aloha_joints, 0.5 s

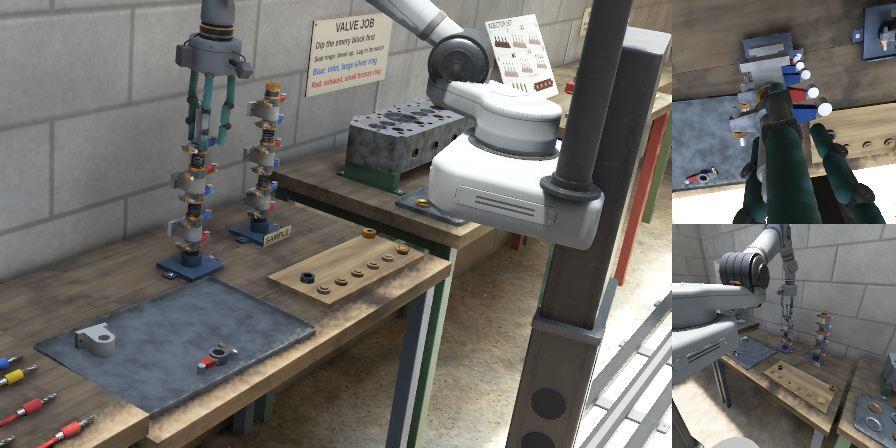R joints 33 -39 50 71 -18 67 -34, 656 -26 281, 2 1 -100, 38 -93 0, 51. Torso joints 834. Base. Camera -172 1478 812, 31 -87 -37, -92 -38 12
[0.569, -0.689, 0.878, 1.243, -0.308, 1.169, -0.591, 0.40, 0.834, 0.000, 0.000, 0.000]

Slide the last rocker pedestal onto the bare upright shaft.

[0.645, -0.730, 0.737, 1.373, -0.301, 1.187, -0.618, 0.44, 0.834, 0.000, 0.000, 0.000]
